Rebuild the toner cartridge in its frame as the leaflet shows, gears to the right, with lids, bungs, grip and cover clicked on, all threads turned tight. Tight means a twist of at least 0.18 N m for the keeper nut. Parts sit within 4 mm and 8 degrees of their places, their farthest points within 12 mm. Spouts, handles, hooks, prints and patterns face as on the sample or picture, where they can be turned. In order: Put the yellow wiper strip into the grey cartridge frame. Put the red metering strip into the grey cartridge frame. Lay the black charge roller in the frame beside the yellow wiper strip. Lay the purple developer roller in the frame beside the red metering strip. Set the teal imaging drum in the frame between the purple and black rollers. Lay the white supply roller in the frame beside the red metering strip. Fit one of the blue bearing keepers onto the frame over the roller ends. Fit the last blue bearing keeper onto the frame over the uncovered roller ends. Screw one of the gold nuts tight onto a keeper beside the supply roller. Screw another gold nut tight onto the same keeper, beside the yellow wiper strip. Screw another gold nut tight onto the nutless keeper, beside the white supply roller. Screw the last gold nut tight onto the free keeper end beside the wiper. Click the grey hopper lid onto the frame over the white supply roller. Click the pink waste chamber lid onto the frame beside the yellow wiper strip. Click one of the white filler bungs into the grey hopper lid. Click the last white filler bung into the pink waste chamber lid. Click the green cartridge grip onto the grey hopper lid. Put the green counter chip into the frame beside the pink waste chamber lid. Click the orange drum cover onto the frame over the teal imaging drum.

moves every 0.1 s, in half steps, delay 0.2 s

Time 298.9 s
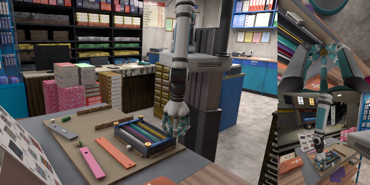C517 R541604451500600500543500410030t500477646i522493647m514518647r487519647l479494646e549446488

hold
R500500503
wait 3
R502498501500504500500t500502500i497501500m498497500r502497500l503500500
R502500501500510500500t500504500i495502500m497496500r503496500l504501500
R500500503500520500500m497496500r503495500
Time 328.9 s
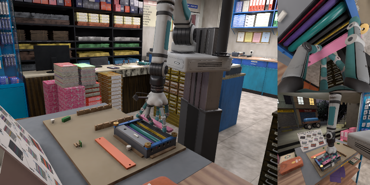C517 R522601475500600500579500561028t500478646i598468641m513518646r487518646l411471645e534440499

R500504500498498499500
R500508500
R502510501
R503510503
R502510504
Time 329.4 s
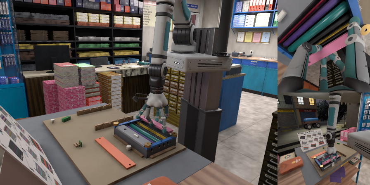C517 R522603474501600500579500562028t500478647i598468641m513518646r487518646l411471645e534441498

R500510503
R500510503
R500508503
R502508501
R502506501499500502500
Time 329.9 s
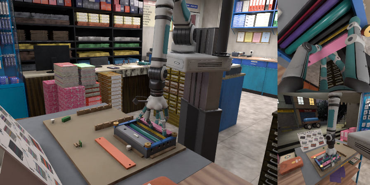C517 R522606474501600500579499562028t500478647i598468641m513518646r487518646l411471645e533444496

Rm496486494r505485493
hold
hold
R500498503500500500500
hold
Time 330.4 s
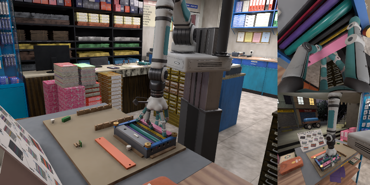C517 R522607474500600499579501562028t500478646i598468641m513518646r487518646l411471645e532445495

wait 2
Rt500514493m496490495r504489495
Rt500505498m499496498r501496498
Rt500499500i501500500m501500500r499500500
Rm501500500
Rt500499500m501500500r499500500
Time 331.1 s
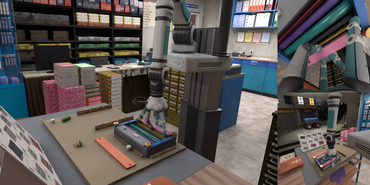C517 R522607474500600499579501562029t500478647i598468641m513519646r487518647l411471645e532445495

R502500501m501501500r499500500
Rt500497499i499500501m502502499r498502499
Rt500495499i504498497m503504499r497504499l492498496
Ri509497493m503503500r496505500l485495491
Rt500498500i510497492r498503500l484495490
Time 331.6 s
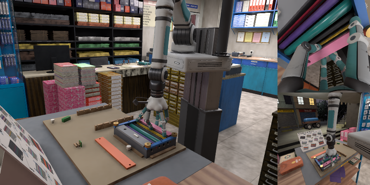C517 R522607474500600499579500562034t500475647i599468641m514521646r486520647l411471645e532445495

R500496503i508498494r499501501l486495490
R502488504l490497492
R502480504i504499497l493498494
R500476503i504498496
R497480503
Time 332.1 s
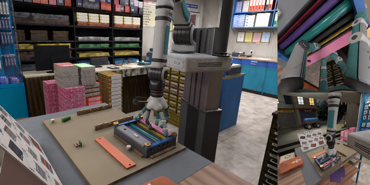C517 R522606474500600499579501562042t500471646i607465634m517523646r483524647l392465633e533444496

R499486502i504499496
R500494503
hold
Ri504499496
hold
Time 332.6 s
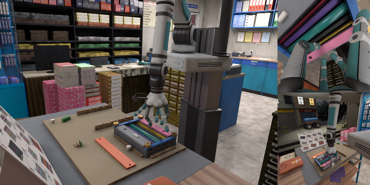C517 R521602474500600499579501562042t500471646i609465633m517523646r483524647l388464630e534441498

hold
Rt500503500m499498500r503496499
Rt500506500m497495500r505494499
Rt500509500m495492500r506491499
Rt500510500m493491500r507491500
Rt500511500m493491500r507491500
Rt500503499i503499497m498497499r502498499
Rt500513492i501499499m492490493r507490493l503501503
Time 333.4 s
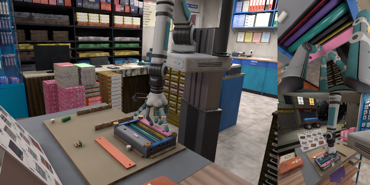C517 R521602474500600499579501562025t500480646i609465632m513517647r488516646l388464630e534441498

Rt500501500i503498497m499498500r501498500l499500499
Rt500500502m499499502
Rt500497504i503499497m500501503r500501503
Rt500505497i501500499m496495497r504496497l501500501
Rt500519488i498501502m489485489r511486489l504501503
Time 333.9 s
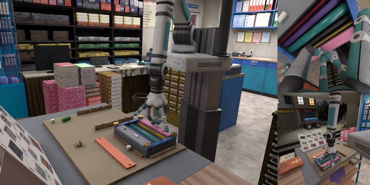C517 R521602474500600499579501562008t500488645i611464631m508510646r493509646l388464630e534441498

R502500501t500500501i502500498m499499499r501499499l500499500
R502504501t500504498i500500499m494495496r505495497l502501502
R502510504t500499500i494502505m497499499r503499499l506502505
R502516507t500496503i503499497m500503502r500504502l498500499
R503520508i507498493
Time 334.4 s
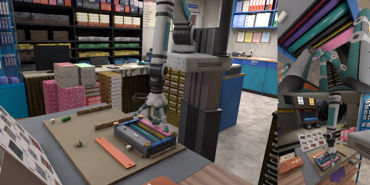C517 R521603474500600499579501562001t500493644i610464632m507506645r494506645l389464630e534441498

R505520507500500500500t500496503i508497492
R505522507i506498494m500504502
Rt500496503i504499496m500505503r500505503
R502512504t500495503m500506503r500506503
R500498500t500494503r500507503
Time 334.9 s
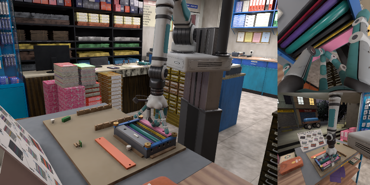C517 R522605475500600499579501562001t500492645i609464632m507506645r493506645l388464630e533443496

R498490499t500494504m500507504r500507504
R500492500t500495503m500506503r500505502
Rt500501500m500501500r500499500
Rt500502498m499498498
hold
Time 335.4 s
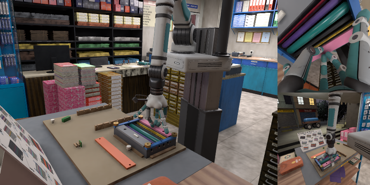C517 R521604474500600500579500562012t500486648i609465632m507512648r493512648l388464630e533442497

R497486503500502500500t500499499m501500499r499501499
R493466505500504500500t500495500m503504500r498504499
R467464511500508500500t500491500m505507500r495507499
R426478518498516499500t500492500m505507500r495507500
R397494525498524499500
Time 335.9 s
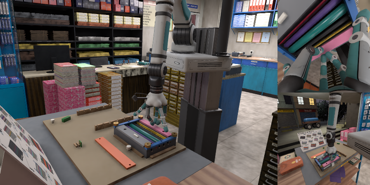C517 R521601475500600500580500561012t500486647i609465632m508511647r492511647l388464630e534440499

R384498527498528499500
R383498529498530499500m501501500
R385498530497532500500
R386498528499534502500
R386500528499534502500
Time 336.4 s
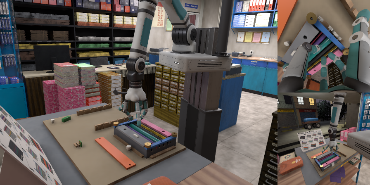C517 R494598480502600498591499542028t500478647i609465632m513518646r487518647l388464630e519441509

R384498527497536500500
R385498530497538500500
R385498530499538502500
R386498528499538502500
R386498528496538502500
